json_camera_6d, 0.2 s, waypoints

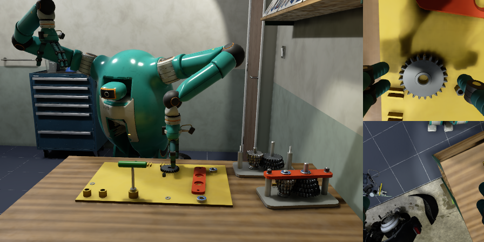R -563 -248 1406, -1 97 24, 90 11 -43, 126, tips 0 -75 146, 12 74 147, -12 74 147. L -31 149 1265, 1 97 25, 0 25 -97, 82, tips 0 50 146, 12 -49 147, -12 -48 147. Base. Camera 507, 1 -97 -24
{"right": {"position": [-0.563, -0.248, 1.406], "rotation": [0.440, -0.215, 0.872, 0.898, 0.113, -0.425], "gripper": 0.126, "thumb": [0.000, -0.075, 0.146], "index": [0.012, 0.074, 0.147], "middle": [-0.012, 0.074, 0.147]}, "left": {"position": [-0.031, 0.149, 1.265], "rotation": [1.000, -0.006, -0.006, -0.005, 0.247, -0.969], "gripper": 0.082, "thumb": [0.000, 0.050, 0.146], "index": [0.012, -0.049, 0.147], "middle": [-0.012, -0.048, 0.147]}, "base": [0.000, 0.000, 0.000]}

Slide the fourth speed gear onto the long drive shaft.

{"right": {"position": [-0.562, -0.248, 1.406], "rotation": [0.440, -0.215, 0.872, 0.898, 0.112, -0.425], "gripper": 0.126, "thumb": [0.000, -0.075, 0.146], "index": [0.012, 0.074, 0.147], "middle": [-0.012, 0.074, 0.147]}, "left": {"position": [-0.042, 0.157, 1.266], "rotation": [1.000, 0.006, -0.002, -0.004, 0.242, -0.970], "gripper": 0.081, "thumb": [0.000, 0.050, 0.146], "index": [0.012, -0.049, 0.147], "middle": [-0.012, -0.049, 0.147]}, "base": [0.000, 0.000, 0.001]}
